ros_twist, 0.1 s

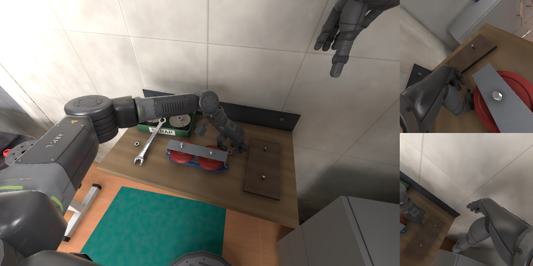R 472 -160 1264, 0 0 -100, 100 0 0, 96, tips 15 -12 123, 21 106 124, 4 106 125, -13 107 122, -28 104 102. L 488 -7 891, 0 0 -100, 7 100 0, 15, tips 17 -26 107, 17 -68 107, 6 -43 74, -10 -40 66, -22 -39 60. Base. Head 14 46. Camera 82 -3 1414, 66 18 -73, 24 -97 -2

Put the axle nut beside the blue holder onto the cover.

right_twist: {linear: {x: 0.000, y: 0.000, z: 0.000}, angular: {x: 0.00, y: 0.00, z: 0.00}}
right_gripper: {position: 0.096}
right_thumb: {thumb_x: 0.000, thumb_y: 0.000, thumb_z: 0.000}
right_index: {index_x: 0.000, index_y: 0.000, index_z: 0.000}
right_middle: {middle_x: 0.000, middle_y: 0.000, middle_z: 0.000}
right_ring: {ring_x: 0.000, ring_y: 0.000, ring_z: 0.000}
right_little: {little_x: 0.000, little_y: 0.000, little_z: 0.000}
left_twist: {linear: {x: -0.001, y: -0.004, z: -0.052}, angular: {x: 0.03, y: -0.02, z: -0.13}}
left_gripper: {position: 0.015}
left_thumb: {thumb_x: 0.000, thumb_y: 0.000, thumb_z: 0.000}
left_index: {index_x: 0.000, index_y: 0.000, index_z: 0.000}
left_middle: {middle_x: 0.000, middle_y: 0.000, middle_z: 0.000}
left_ring: {ring_x: 0.000, ring_y: 0.000, ring_z: 0.000}
left_little: {little_x: 0.000, little_y: 0.000, little_z: 0.000}
cmd_vel: {linear: {x: 0.000, y: 0.000}, angular: {z: 0.00}}
head: {pan: 0.00, tilt: 0.00}
